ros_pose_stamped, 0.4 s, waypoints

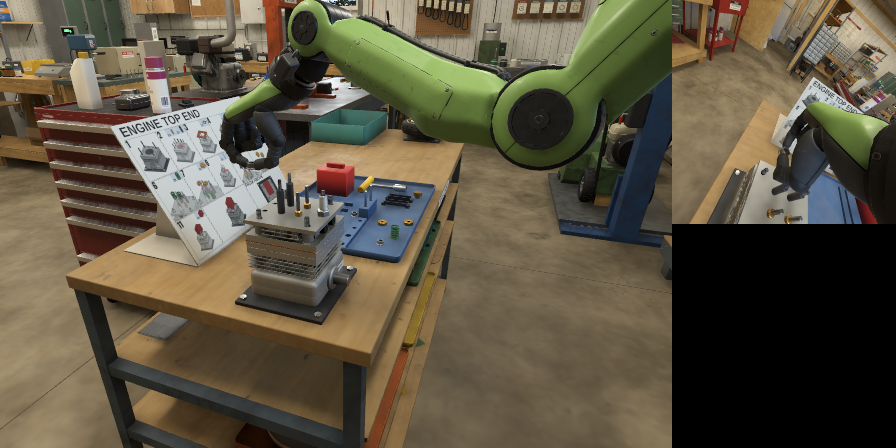R 642 -65 1052, 6 3 -100, 97 21 6, 4, tips 18 32 107, 18 58 108, 6 45 65, -10 42 57. Base. Camera 160 331 1240, 57 -71 -42, -78 -63 -1
pose: {position: {x: 0.6424, y: -0.0651, z: 1.0515}, orientation: {x: 0.626, y: 0.779, z: 0.028, w: 0.013}}
gripper: {position: 0.0041}
thumb: {thumb_x: 0.0178, thumb_y: 0.0324, thumb_z: 0.1070}
index: {index_x: 0.0184, index_y: 0.0584, index_z: 0.1082}
middle: {middle_x: 0.0064, middle_y: 0.0447, middle_z: 0.0647}
ring: {ring_x: -0.0100, ring_y: 0.0421, ring_z: 0.0574}
base: {forward: 0.0000, left: 0.0000, turn_left: 0.000}

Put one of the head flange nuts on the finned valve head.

pose: {position: {x: 0.6418, y: -0.0656, z: 1.0282}, orientation: {x: 0.627, y: 0.778, z: 0.027, w: 0.014}}
gripper: {position: 0.0000}
thumb: {thumb_x: 0.0177, thumb_y: 0.0349, thumb_z: 0.1054}
index: {index_x: 0.0194, index_y: 0.0530, index_z: 0.1053}
middle: {middle_x: 0.0064, middle_y: 0.0448, middle_z: 0.0647}
ring: {ring_x: -0.0100, ring_y: 0.0417, ring_z: 0.0577}
